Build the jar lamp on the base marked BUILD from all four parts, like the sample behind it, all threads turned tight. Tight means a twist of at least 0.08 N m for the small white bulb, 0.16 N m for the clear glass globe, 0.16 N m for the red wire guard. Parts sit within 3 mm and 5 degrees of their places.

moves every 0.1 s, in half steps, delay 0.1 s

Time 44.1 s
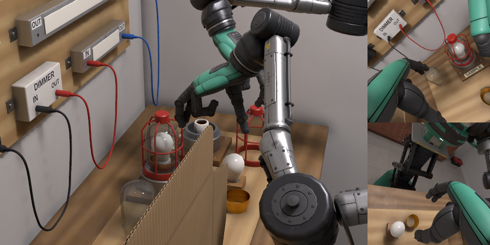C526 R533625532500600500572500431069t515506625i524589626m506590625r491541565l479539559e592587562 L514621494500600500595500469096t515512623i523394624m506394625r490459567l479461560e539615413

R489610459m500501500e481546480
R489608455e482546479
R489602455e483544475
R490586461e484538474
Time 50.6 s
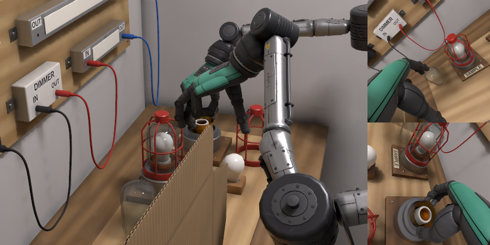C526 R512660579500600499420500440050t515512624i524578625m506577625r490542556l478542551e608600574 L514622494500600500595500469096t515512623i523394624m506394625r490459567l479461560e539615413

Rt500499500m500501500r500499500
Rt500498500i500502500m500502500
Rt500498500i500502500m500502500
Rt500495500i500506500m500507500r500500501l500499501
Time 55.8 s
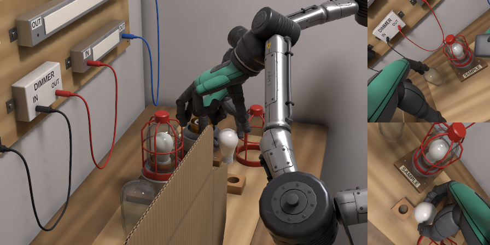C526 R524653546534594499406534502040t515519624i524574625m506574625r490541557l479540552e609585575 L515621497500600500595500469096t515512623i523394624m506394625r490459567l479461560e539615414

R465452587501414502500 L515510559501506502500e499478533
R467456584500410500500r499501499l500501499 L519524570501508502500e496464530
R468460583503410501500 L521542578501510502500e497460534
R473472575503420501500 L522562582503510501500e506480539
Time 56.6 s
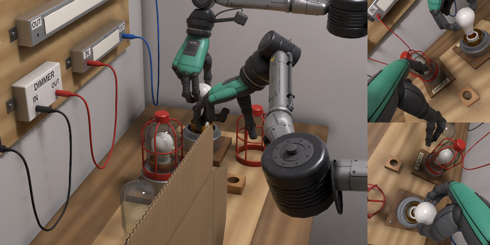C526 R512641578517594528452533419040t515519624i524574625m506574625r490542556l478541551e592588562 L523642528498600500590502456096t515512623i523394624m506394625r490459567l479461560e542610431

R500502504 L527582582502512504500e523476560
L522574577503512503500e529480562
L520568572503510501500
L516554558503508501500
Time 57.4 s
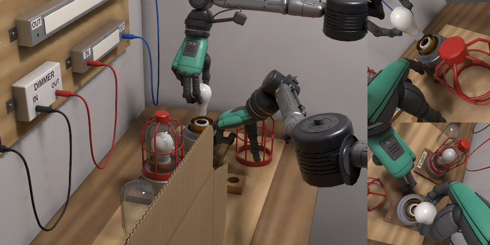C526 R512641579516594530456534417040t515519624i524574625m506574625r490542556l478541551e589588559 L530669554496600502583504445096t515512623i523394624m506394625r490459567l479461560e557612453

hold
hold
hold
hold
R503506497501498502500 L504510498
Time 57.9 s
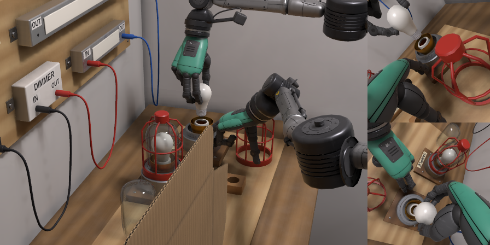C526 R512641579516594530456534417040t515519624i524574625m506574625r490542556l478541551e589588559 L530670554496600503583505444096t515512623i523394624m506394625r490459567l479461560e557613453

R503514497501494502500 L506518498
R504522498500492500500 L504524500
R501526497500492500500 L503524501
R499524498500492500500 L500522500
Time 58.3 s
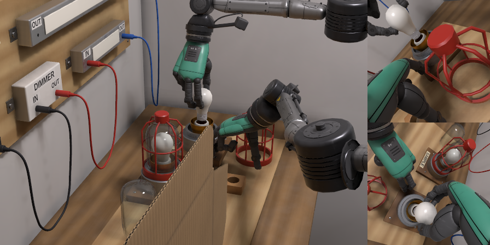C526 R512644579515594531459534415040t515519624i524574625m506574625r490542556l478541551e590590561 L531673554496600503583505444096t515512623i523394624m506394625r490459567l479461560e558614453

R500518500500494500500 L499518498
R502512499500496500500 L500514500
R500510500500502500500 L499516498
R497506499498526501500 L499516498m501500501
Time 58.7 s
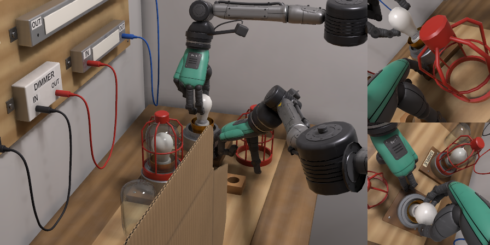C526 R512649579513594532463534414040t513518624i524573625m506573625r490542556l478541551e590592560 L531676554494600504583507444096t515512623i523394624m505394624r490459567l479461560e559616454

R496506502498554501500t504515498i499495499r500501499l500501500
R493506505499580498500e534490529
R493506505499598498500t506516498
R496506506498608501500 Lm502501502
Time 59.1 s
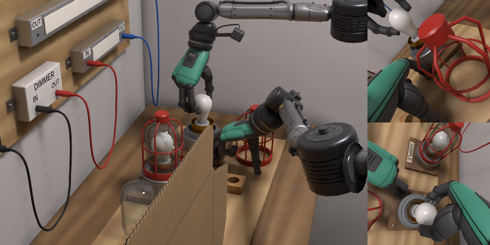C526 R512649579526594523429535439041t513517624i524573625m506573625r490543556l478542551e594591564 L531677554493600504583508444096t515512623i523394624m506393624r490459567l479461560e559616454

R497504508498610501500
R499504507497608499500e525478518
R498506505499608498500
R500506504500610500500
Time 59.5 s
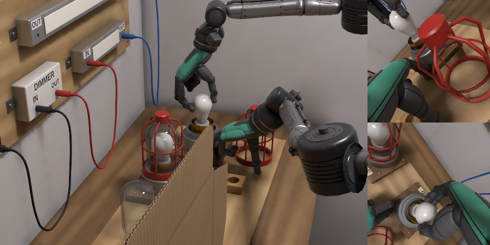C526 R512649580534594497407534510040t514519625i524574625m506574625r490543556l478542551e600587569 L531677554493600504583508445096t515512623i523394624m506394625r490459567l479461560e559616454

R502506506500610500500
R504506505500608500500e496478495
R503506503499608498500t503513497i499492498m500494498 Lm502501502
R503506503499610498500
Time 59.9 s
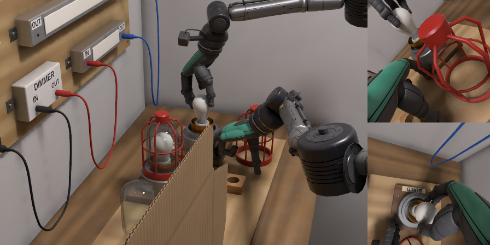C526 R512649580520594473443534575040t515519625i524575625m506574625r490543556l478542551e602583570 L531677554493600504583508445096t515512623i523394624m506393625r490459567l479461560e559616454

R503506501499610498500 L497514499495500493500
R504506500499608498500e470496476
R504504498499608498500
R504504498499610498500
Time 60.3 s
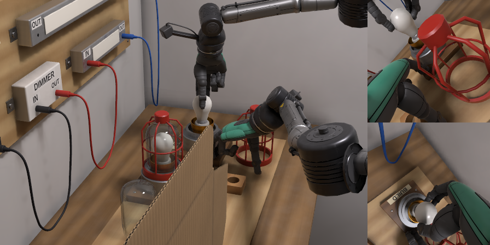C526 R513649580494594466515534593040t516519624i524574625m506573624r490543556l478542551e597582566 L531676554493600504583508445096t515512623i523394624m506393626r490459567l479461560e559616454

R503504497499608498500
R503504497499608498500e463512466
R501506497499604498500t500510498i499494499m500496499
R499504498499584498500t500504500i500498500m500499500 Lm502501501
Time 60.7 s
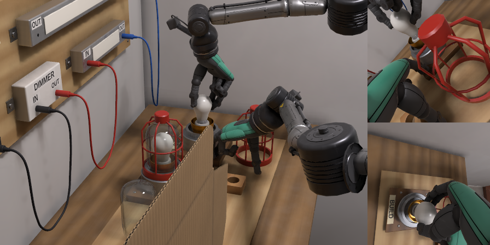C526 R513649579471594481578534553040t517518624i524574625m506573624r490543556l478542551e590584560 L531676554493600504583508445096t515512623i523394624m506393626r490459567l479461560e559616454

R499504498497560499500t500499500i500501500m500501500
R498504501497532499500i500502500m500502500
R498504501499510498500t500499500i500502500m500502500 Lm501501501
R499504503500502500500t500499500i500503500m500503500
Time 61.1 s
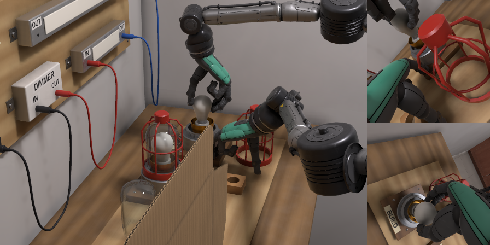C526 R513649579467594492592534520044t516516624i524575625m506574624r490543556l478542551e585587555 L531676554493600504583508445096t515512623i523394624m507393626r490459567l479461560e559616454

Rt500495500i500505500m500505500r500499501l500499501
Rm500505500r500499502l500500503
R497500503t499497500r500498506l500499504
Rm500502500r500499504l501498506
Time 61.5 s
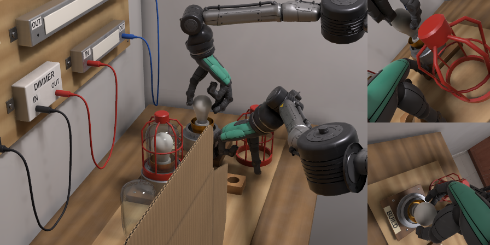C526 R513650579467594492592534520054t516512624i524580625m506580625r490542557l478542553e586587555 L531676554493600504583508445096t515512623i523394624m506393625r490459567l479461560e559616454

R497502503500484500500t499500500i500501501m500501501r501497504
R496502506500456500500r500498503l501500502 Lm501501500
R495500509500428500500r500499503l500500502e519480520
R495500509500404500500
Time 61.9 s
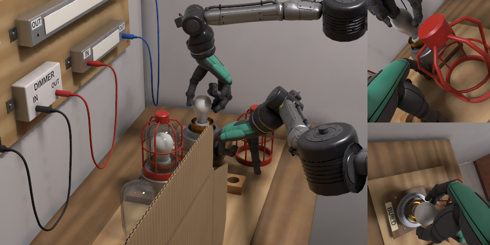C526 R513649579469594485585534540055t515511624i524582626m506582625r490539563l478540558e587587557 L531677554493600504583508445096t515512623i523394624m507393625r490459567l479461560e559616454

R494500507500390500500
R493502505500386500500r500501501l501499501
R491500504500386500500r500501501e534488529 Lm501502502
R490500502501386502500r500501501e533486527
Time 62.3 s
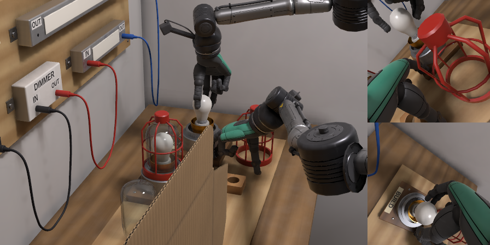C526 R513649580490594467529534589055t515511624i524582626m506581626r490540565l478539559e593583563 L531677554493600504583508445096t515512623i523394624m506393624r490459567l479461560e559616454

R492500501501386502500
R494500501500386500500r500500501
R493502499500386500500
R493502499500386500500e516512513
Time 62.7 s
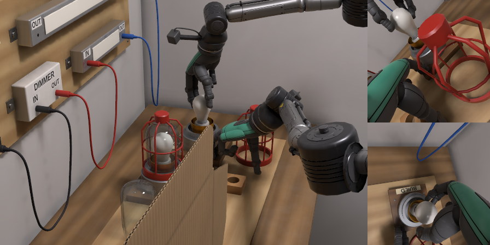C526 R512649580518594471451534580055t515511624i524582626m506581626r490540566l479539560e600582569 L531677554493600504583508445096t515512623i523394624m506393625r490459567l479461560e559616454

R495502498500386500500 Lm501502502
R494500496501386502500
R497500497501386502500e490516498
R499502498500386500500
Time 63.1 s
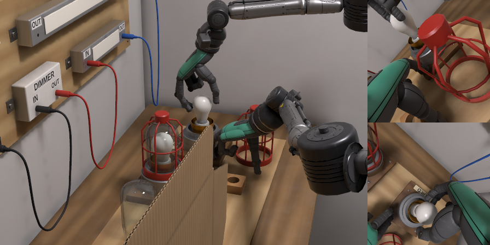C526 R512648579534594495407534515055t515511624i524582626m506581626r490540566l479539560e602586570 L531677554493600504583508445096t515512623i523394624m506393625r490459567l479461560e559616454

R498502496500398500500t500506500i500494500m500494500
R499502498500420500500t500512500i500489500m500489500
R498502501500464500500t500504500i500498500m500498500
R500504504500520500500t500506499i500499499m500498499r500500498l500500498
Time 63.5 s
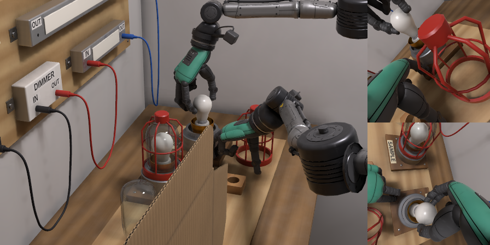C526 R512648579529594517418534455042t515518624i524575626m506576626r490540566l479539560e598590567 L531676554493600504583508445096t515512623i523394624m506394625r490459567l479461560e559616454

R499504507500568500500t501506499i499499499m500498498r500500497l501500497e520484515
R498504510498598501500t501508499i499496499m500495499r500500497
R498502510497610499500i499495499m500494499r500500497l501501497
R499502509499614498500r500500497e513478505
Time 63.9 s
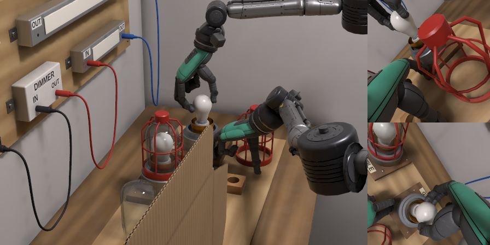C526 R512649579534594499406534504041t515520624i524576625m506577625r490540563l479539557e601587570 L531676554493600504583508445096t515512623i523394624m506393625r490459567l479461560e559616454

R501504508500616500500i500495500r500500497l500500498e504472500 Lm500502501
R504504509500616500500r500500497l500500498
R505504507499614498500t500506499l500500498
R505504507499614498500t499506499r500501497l500501498
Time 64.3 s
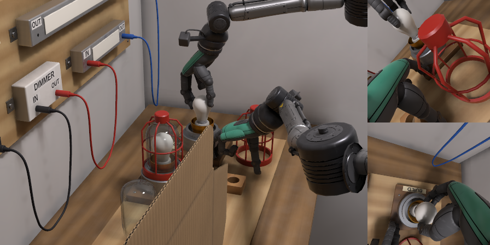C526 R512649580524594476434534567041t516520624i524576625m506576625r490540560l479539554e602583570 L531677554493600504583508445096t515512623i523394624m506394625r490459567l479461560e559616454

R506504504499616498500e473494479
R507504501499616498500
R506504499499614498500m500496499r499501499l500501499
R506504499499614498500e462508468 Lm501502502
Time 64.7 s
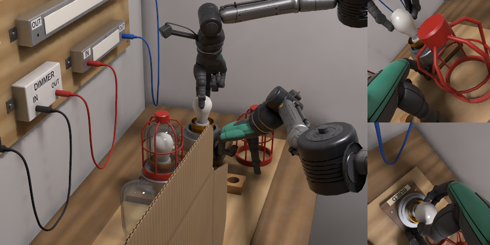C526 R513649580493594467518534592041t516519624i524575626m506575625r490541557l479540552e597582566 L531677554493600504583508445096t515512623i523394624m506394625r490459567l479461560e559616454

R506504498499614498500
R505502496499614498500t498508499i499497499m500497499r500502499l500501499
R503502497499602498500t499504500i499499500m500499500r500501500
R500504496500578500500t500501500i500501500m500501500r500499500l500499500
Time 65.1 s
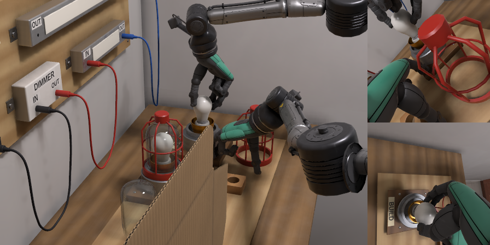C526 R513649580471594483582534547041t516518624i524575625m506574625r490542556l478542551e589585559 L531676554493600504583508445096t515512623i523394624m506394625r490459567l479461560e559616454

R499502498500550500500t501500500l500499501
Rt501499500i500502500m500502500
R497504503498504501500t501498500i500503500m500503500 Lm501502501
Rt501498500i500503500m500504500
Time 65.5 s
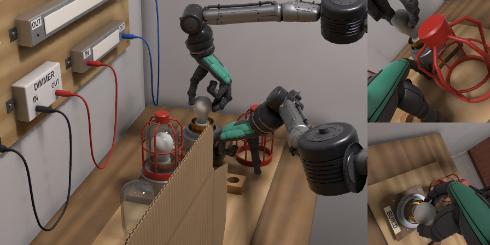C526 R513649579467594493592534520045t515516624i524577625m506576625r490541557l478541552e586588555 L531676554493600504583508445096t515512623i523394624m506393626r490459567l479461560e559616454

Rt501495500i500505500m500505500r500500502l501500502
Rt500495500r500499506l500500503
Rt499497500r500500505l500500504
R495502504t499500500r500500503l500500503
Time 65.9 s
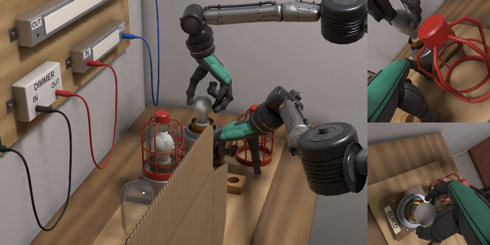C526 R513649579467594492592534520055t516511624i524582625m506581625r490540561l478541554e586588555 L531677554493600504583508445096t515512623i523394624m506393625r490459567l479461560e559616454

R495504504r500500502l501498504
Rr500500502
Rr500500502l501499503
Rr500500502 Lm500502501
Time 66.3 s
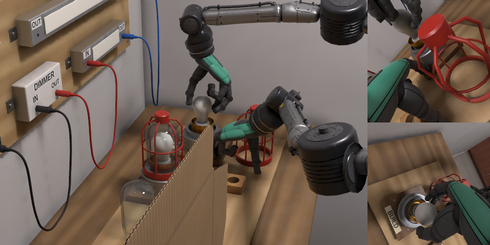C526 R513649580467594492592534520055t515512624i524582625m506581625r490540564l478539559e585588555 L531677554493600504583508445096t515512623i523394624m506393625r490459567l479461560e559616454

R497502503500498500500r500500502
R497502503500478500500e504486505
R496502506500448500500
R497500508500420500500
R494502507500398500500
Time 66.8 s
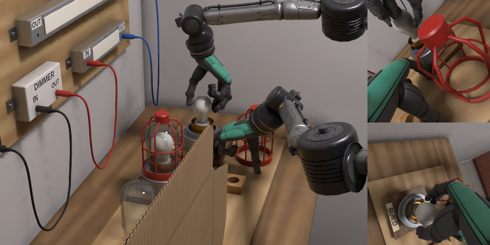C526 R513649580468594486586534537055t515512624i524582625m506581625r490540566l479539560e587586556 L531677554493600504583508445096t515512623i523394624m506394625r490459567l479461560e559616454

R492500508500388500500
R493500505500386500500e536482532
R491500504501386502500e537482530
R492502501501386502500
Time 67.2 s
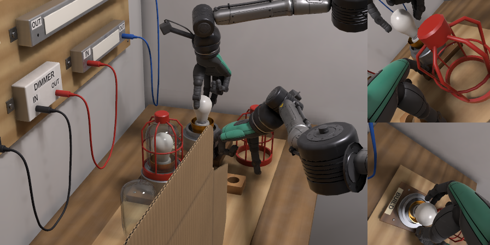C526 R513649580488594468533534588055t515512624i524582625m506581625r490540566l479539560e594583563 L531677554493600504583508445096t515512623i523394624m506393625r490459567l479461560e559616454

R491500499500386500500 Lm501503502
R491504499500386500500
R491502499501386502500e518506516
R493502499501386502500
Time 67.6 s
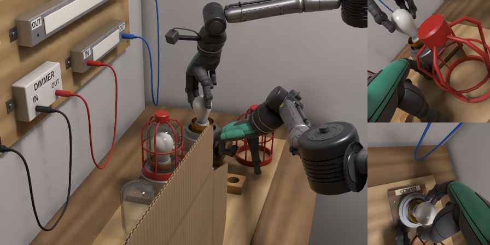C526 R512649580517594470454534582055t515512624i524582625m506581625r490540566l479539560e600583569 L531677554493600504583508445096t515512623i523394624m506393625r490459567l479461560e559616454

R495500498500386500500
R496502495500386500500
R498502494500386500500
R498502496500386500500t500502500i500498500m500499500e483518486
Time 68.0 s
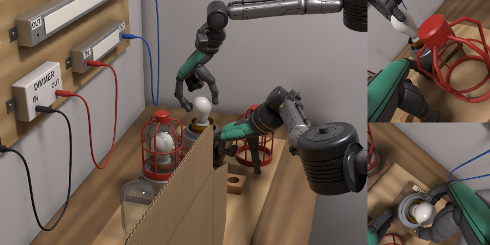C526 R512649580534594493408534519055t515512624i524582625m506582625r490540566l479539560e601587570 L531677554493600504583508445096t515512623i523394624m506393625r490459567l479461560e559616454

R499502498501404502500t500507500i500493500m500493500 Lm501503501
R499502498501430502500t500507500i500492500m500492500
R498504501500482500500i499498500m500498500r500500499l500500499
R498504505499536498500t500509499i499497499m500498499r500500497l500500497
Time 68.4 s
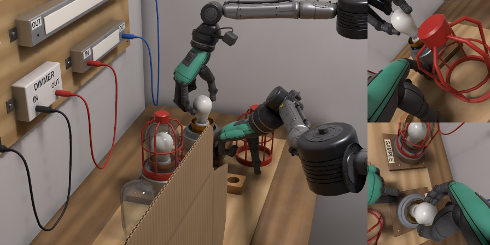C526 R512649579529594517417534455044t515517624i524576626m506576625r490540566l479539560e597590567 L531677554493600504583508445096t515512623i523394624m506394625r490459567l479461560e559616454

R497502508499578498500l501500497e521482513
R498504510500604500500t501509499i500496500m500496500r500500497
R498504510500612500500m500496500r500500497l501501497
R499504509498614501500i500495500e511478506
